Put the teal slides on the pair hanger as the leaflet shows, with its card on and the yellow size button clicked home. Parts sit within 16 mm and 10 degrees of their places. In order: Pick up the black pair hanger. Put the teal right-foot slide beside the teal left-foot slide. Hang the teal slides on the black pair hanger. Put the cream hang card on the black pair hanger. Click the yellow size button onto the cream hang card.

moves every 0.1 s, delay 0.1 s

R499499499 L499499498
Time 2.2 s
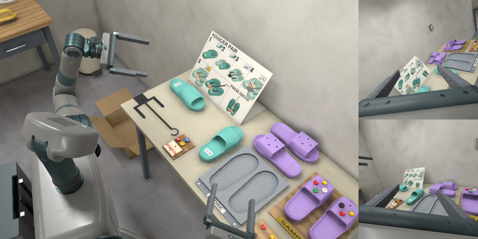C550 R544732367523507597591533476128e487796273 L468687484595529511498540408128e371744486

B500504502
B501513509
R499499500 B502526518
B503539526
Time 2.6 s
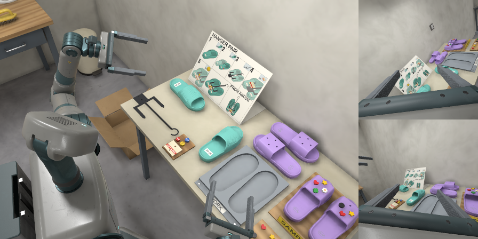C550 R543732371521507597591534478128e488796276 L465686487595529513500541409128e369744488

B504551532
B504558538
B504563542
B504564543
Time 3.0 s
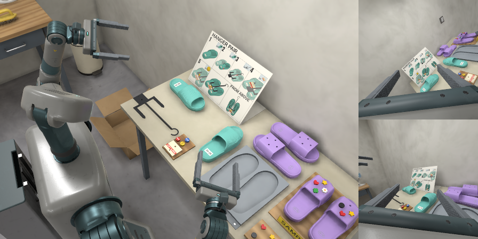C550 R530732411510507599593534488128e487796310 L440687517593529523510540409128e343744506

L499498498 B504562541
B504558538
B504551534
B503540527
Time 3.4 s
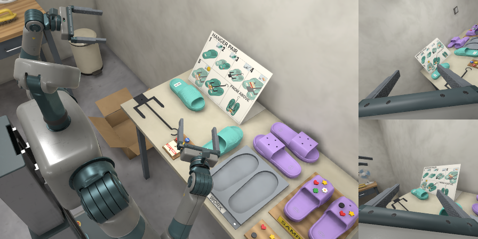C550 R515732444500507600594533498128e483796335 L414687540590529532519540410128e322744518

B502528519
B501515510
hold
hold
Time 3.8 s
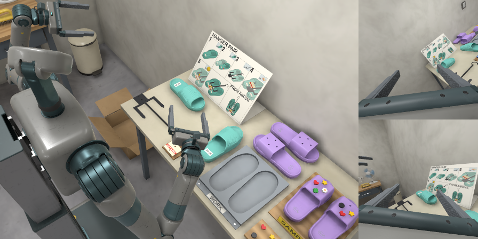C550 R507732458495507600594533502128e479796351 L402687549588529537523540411128e308743524

hold
hold
hold
hold
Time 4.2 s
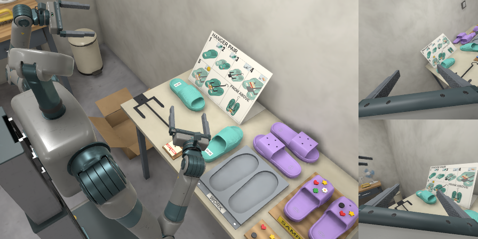C550 R508732457495507600594533502128e479796351 L402687549588529537523540411128e308744524

hold
hold
hold
hold
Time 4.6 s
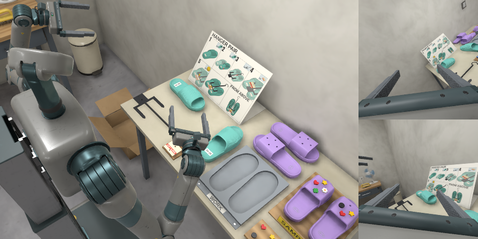C550 R508732457495507600594533502128e479796351 L402687549588529537523540411128e308744524

hold
R500496499 L500496498
R500490498e501491501 L500489498e500491500
R500480498e501482501 L500480498e500481501
R500472498e502474501 L500471498e500473501
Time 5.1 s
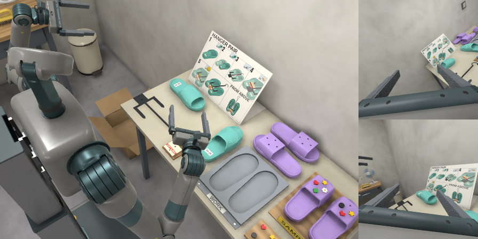C550 R508729457495507600594533502128e480793352 L402684549588529537523540411128e308741524

R499468498e504472502 L499468498e500469502
R500469499e504472502 L499469498e500470502
R500472499e501473501 L500472499e500473501
R500476499e497475499 L500475498e500477498
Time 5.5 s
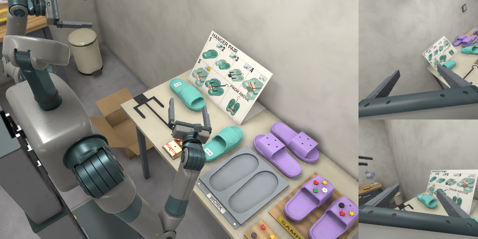C550 R508720457495507600594533502128e481786352 L402674549588529537523540411128e308733525

R499483498e493479497 L500482498e500484495
hold
hold
hold
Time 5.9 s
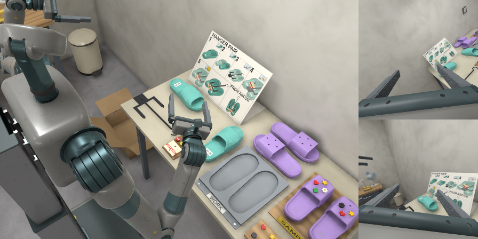C550 R507715457495507600594533502128e479778351 L402669549588529537523540411128e308726524

hold
hold
hold
R503502499498498499500 L503505497500502502460
R508507500496497497500 L508515495500504504460
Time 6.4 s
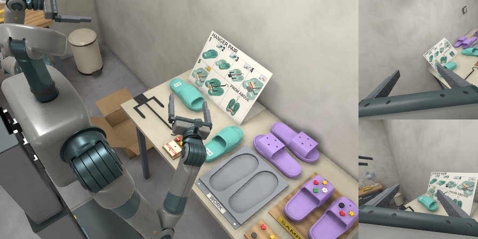C550 R507715457495507600594533502128e480778351 L402669549588529537523540411128e308726524

R516514501493494494500 L516531493499507508460
R522520501490491492500 L523544490499510511460
R526525501487488490500 L527553488498513514460
R528528500485487489500 L528558487498514515460
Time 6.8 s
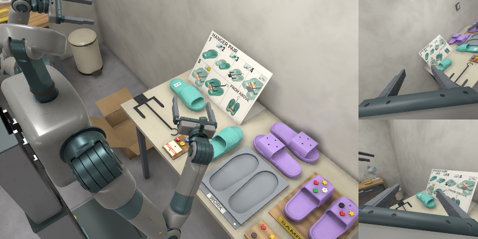C550 R512719458490515598596528506128e487775349 L407678547588536530514541410088e308728523

R530529500485487489500 L528560487498515515500e496496498
R530529500485488489500 L528561487498515515500
R530529500485488489500 L528561487498515516468
R531529500484488489500 L528561487498515516500
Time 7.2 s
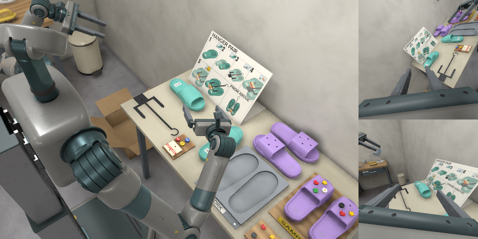C550 R522729459478533592597518517128e504766346 L417699544584552514491539408048e307728522

R531529500484487489500 L528561487499515516500
R532529499485487488500e534471514 L528560487499515515500
R531528499485487488500e530473516 L527559488499514515500e508457529
R530527499486488489500 L525556489498513515500
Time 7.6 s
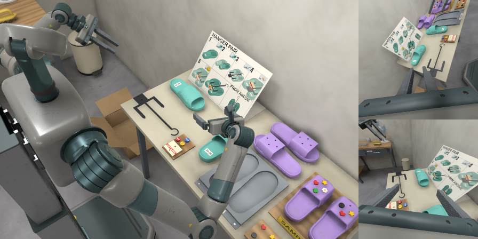C550 R533740460470553580595509530128e517755349 L428721540574567498467533411030e307721527

R524521499488491491500 L519544491499511512500
R517514498491494494500 L512530494499508508500
R511509498494496496500 L508519495500505505500e509460518
R508507498496497496500 L506515496500504504500
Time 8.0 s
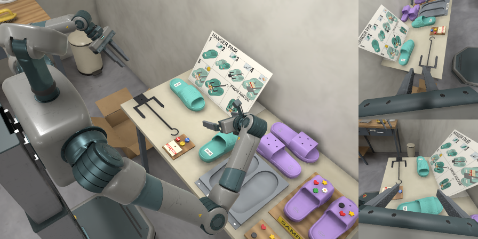C550 R542749460467568566591504541128e525747354 L436739537561578486450524417030e312702538

R508507498496497496500 L506515496500504504500e511469515
R509508498496497496500 L506515497500503504500
R510507499496496497500 L506515497500503504500
R513511499494495496500 L509522496499505506500e528546505
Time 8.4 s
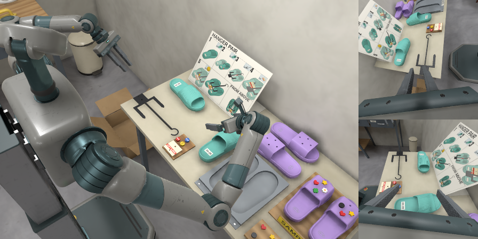C550 R545751460468572562590502544128e527745356 L438744536557581484445522419030e315694542

R518515499492493494500 L514532493499508508500e542566504
R523520499489491492500 L519542491498511511500e555569505
R527525500487489490500 L523550490499513513500e563562505
R528529500487489490500 L525554489499514514500
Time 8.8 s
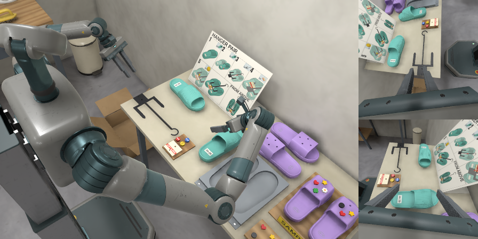C550 R550756460468579553586501551128e530740360 L442754534548585478437516424030e326712544

R523533502488490490500 L525557487499513513500
R516534504490492492500 L522556486499510511500
R507529505 L518551486500507508500
R501521505497498497500 L514543487501504505500
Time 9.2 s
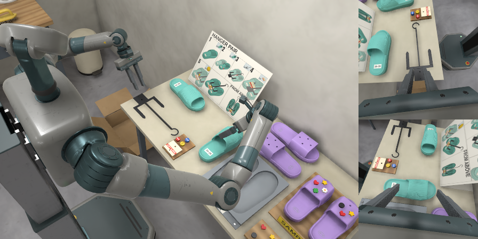C550 R559767461471588537579500561128e534734368 L451774531530590470425503434030e347728544

R498511503 L509532489
L506521491
L502511495
hold
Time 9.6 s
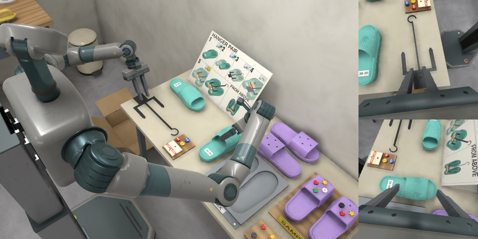C550 R559773463473590534578500563128e533734370 L455787527525592469422500437030e354735541

L500501499
hold
hold
hold
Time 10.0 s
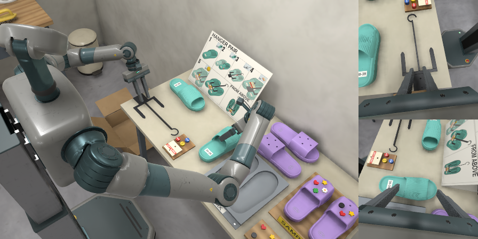C550 R559773463473590534578500563128e533735370 L455788526525592469422500437030e354736541

hold
hold
L499498499
R499498498 L499497498
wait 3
R499500499
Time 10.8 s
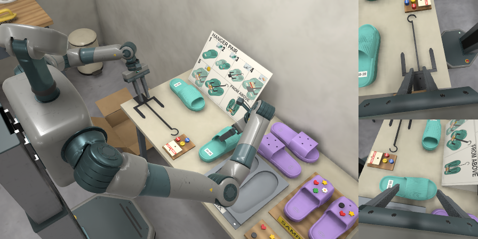C550 R559773462473590534578500563128e533735370 L455788526525592469422500437030e354736541

R497507500
R494515501 L500500499
R492523505 L501505495
R491526508e490513508 L503511491500499500500
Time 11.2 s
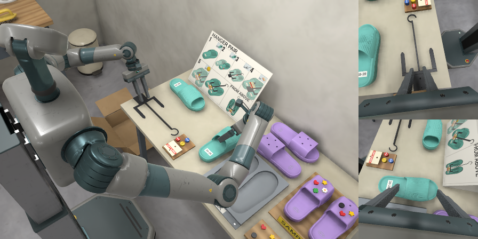C550 R558776463473590534578500563128e533736370 L455788526525592469422500437030e354736541

R492524508e490512509 L504516490
R493519507 L504515492
R496511503 L503510495
hold
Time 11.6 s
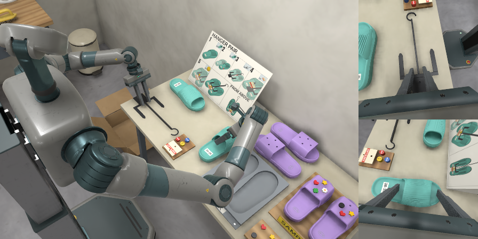C550 R555784466473590534578500563128e530740372 L456793523525592469423500436030e355739539

hold
R499499499
R499499499500500500460 L499499499500500500470
R499499499500500500460
R500499499500500500460
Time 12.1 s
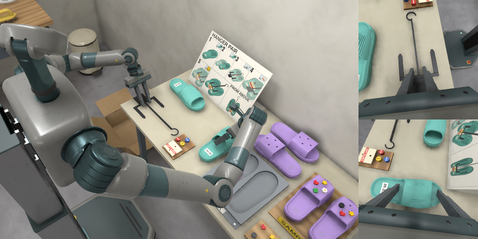C550 R555785466473590534578500563128e529740372 L457794523525592469423500436030e355740539

hold
R500499499501500500460
R499499499501500500480
hold
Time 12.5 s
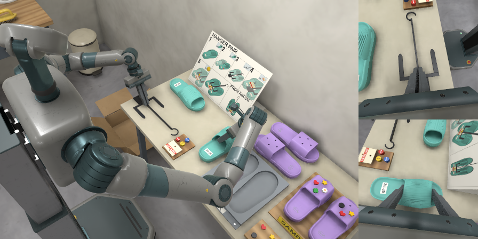C550 R555785466473590534578500563089e529740372 L457794523525592469423500436005e355740539

hold
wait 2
R500491500 L499493499
R499481500 L496487497
R498463501500501500500 L488483493
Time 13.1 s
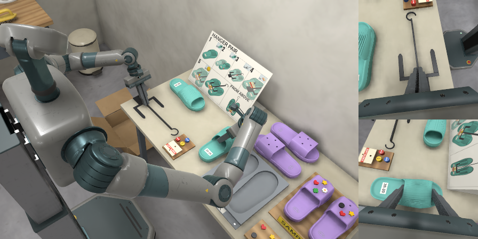C550 R555784466473590534578500563089e530740372 L456793523525592469423500436005e355739539

R494451503500504500500 L479484487
R486451510500510500500e504492509 L473487484
R476461518500516500500 L471490483
R470476524500520500500 L476493486
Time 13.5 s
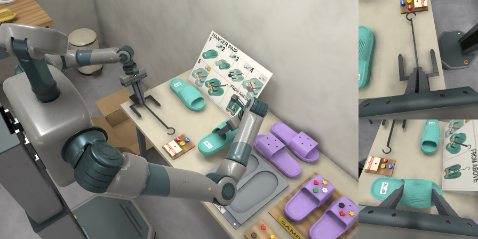C550 R554771467475590535581499559089e532736372 L451788520525592470423500436005e349736540

R469488525500522500500 L482495489
R469496525500523501500 L490497493
R469499525500523501500e481519518
R469498525501523501500
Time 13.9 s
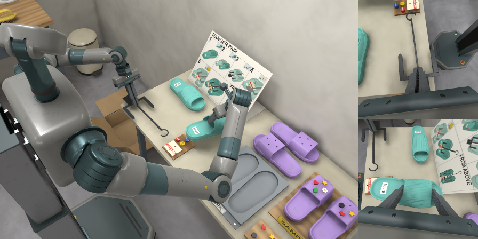C550 R542765477486590541594500533089e526742378 L444787516525592469423500436005e342733540

R468499525501523500500
R469498524500523500500e487508519
R468499524500523500500e490503520
R470498523500523500500e496496520 Le501504498
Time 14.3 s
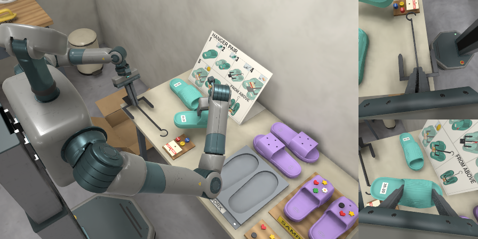C550 R532765485496590543600500509089e521746383 L444787516525592469423500436005e342733540

R469499523501523501500e498492521
R469498523501523501500e501487523
R469498523501522501500e502484526
R469499523500522500500e501482530
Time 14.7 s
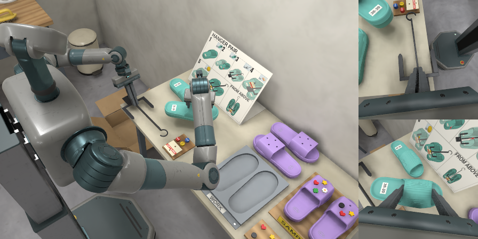C550 R522765494509590543598500481089e520744390 L444787516525592469423500437005e342734539

R469499523500523500500e499480534
R469498522500523500500e497478538
R468498522500523501500e495477540
R468499521500523501500e492475542
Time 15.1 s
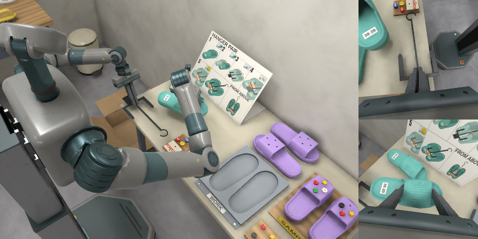C550 R511765502520590539589499455089e520738401 L444787516525592469423500436005e343734539

R468500521501523500500e489474543
R469504521501523500500e485475543
R470511520501522500500e482478541
R476522516500517501500e485482531
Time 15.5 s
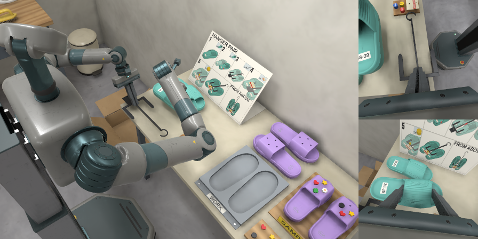C550 R500766510530590532573500432089e517729416 L444787516525592469423500436005e343734539

R484531510500511500500e492485520
R493531504501506500500e499489509
R497524500e501495503
R499513498
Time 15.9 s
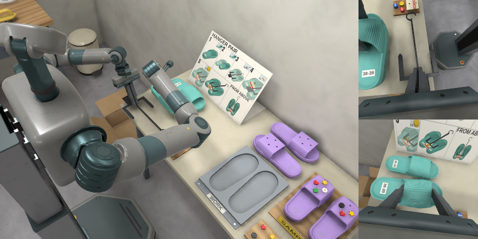C550 R494775515535590526561499421089e513724424 L444787516525592469423500436005e343734539

R500505498500500501500
hold
hold
R499498499
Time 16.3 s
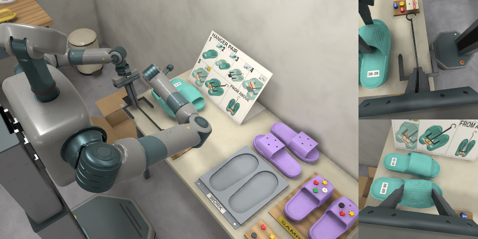C550 R494779515535590526560500420089e513724424 L444787516525592469423500437005e343734539

R499499499
R499502499
R499507499
R499511498
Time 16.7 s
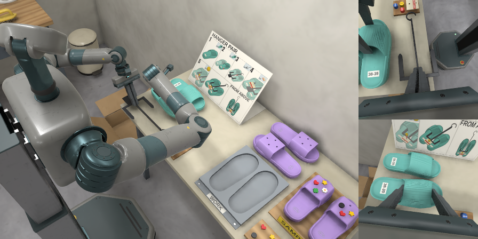C550 R494780515535590526560500420089e513724424 L444787516525592469423500436005e343734539

R500512498500501499500
R500511498
R500509499
hold
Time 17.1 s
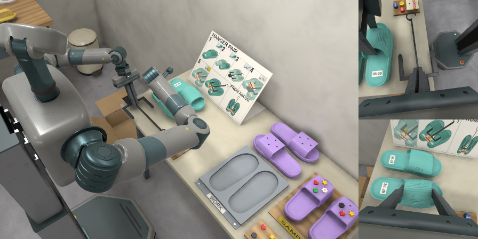C550 R494784515536590526560499420089e512726424 L444787516525592469423500436005e343734539

hold
R500500498
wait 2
R500500498499500499515
hold
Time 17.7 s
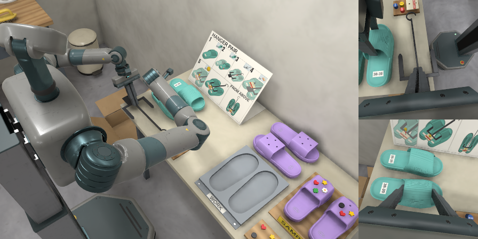C550 R493785515535590526560500420089e512727423 L444787516525592469423500436005e343734539

hold
hold
R499495498
R496488497e503492502
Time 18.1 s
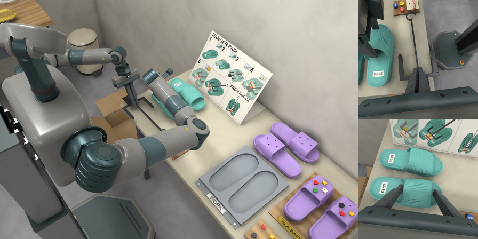C550 R493785515536590525560499420104e511727424 L444787516525592469423500436005e343734539

R493476493501499500500e510479504
R491463487e515472503
R497460476500495500500
R510467464499491501500
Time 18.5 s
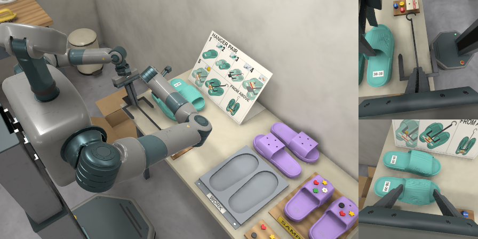C550 R492779513536589527560500420104e514721424 L444787516525592469423500436005e343734539

R524478454499486501500
R533487448499484501500
R537491447500483500500 L500495499
R537493447500482500500 L499488499
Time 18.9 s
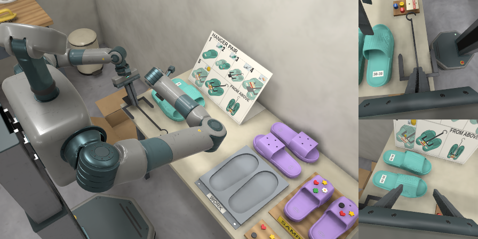C550 R497769500532590531571499429104e527716411 L444787516525592469423500436005e343734539

R536493448500482500500 L502475503
R536493447499482500500 L507462507
R536493447499483500500 L517459517500501500500
R537493447499483500500 L529467528
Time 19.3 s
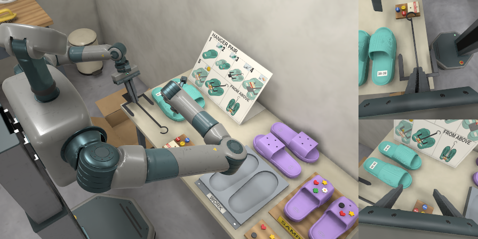C550 R510767482524590537584499446104e541712386 L445780517525592469423500436005e344731541

R537493448500483501500 L539480538
R536494448500482501500 L544490543500501500500
R536494448500483501500 L545496545
R535493447500483500500 L545498545501501499500
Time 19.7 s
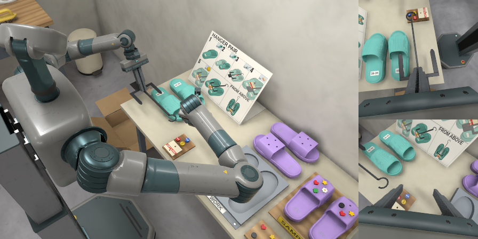C550 R523765464516590541594499465104e547707359 L456771529524592468422499438005e357730545

R533493451500484500500 L545500545501501499500
R529494456500486500500 L545502544
R523495465500488500500 L542510536501501500500
R516496475500492500500 L535520524
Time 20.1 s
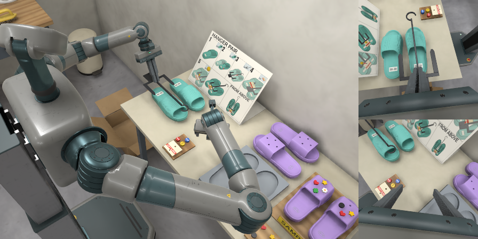C550 R535763448508590543599499484104e546700335 L472771544524591467421499439005e375729547

R510497484500495500500 L524526511
L514524502502500499500e516511491
L506517499
hold
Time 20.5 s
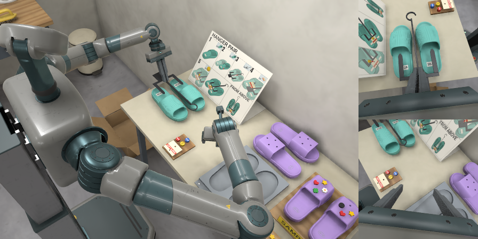C550 R540762441504590544600499492104e544698326 L483779551524592468420499440005e387731545

L500503499
hold
hold
hold
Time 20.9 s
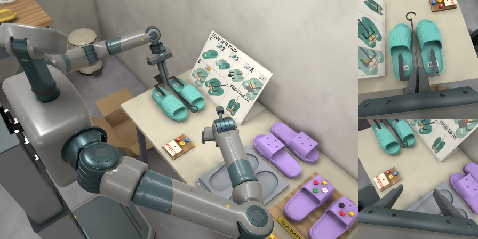C550 R540762441504590544600499492104e544698326 L483781550524592468420500440005e387732544

hold
hold
R499499500
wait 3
L504502493
L509505486
L516507476
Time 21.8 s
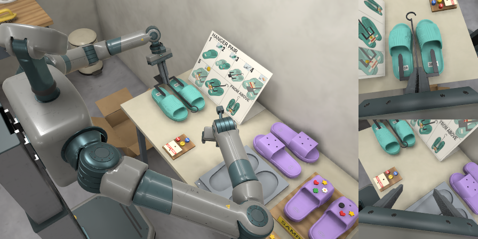C550 R540762441504590544600499492104e544698327 L483781550524592468420500439005e387732544

L521507471
L523505468
L522504469
L516504477
